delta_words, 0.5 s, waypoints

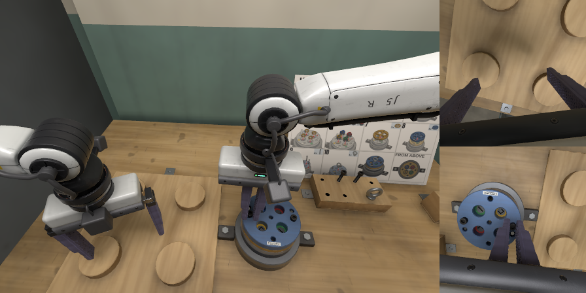R 64 396 221, 0 100 0, -99 0 12, 12. L -194 432 180, 0 100 0, 94 0 35, 128. Base. Camera 503, 0 68 73, 100 0 0

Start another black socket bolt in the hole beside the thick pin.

R down 2 away 2 cw 67 close 12 L right 0 tipaway 0 B500500500
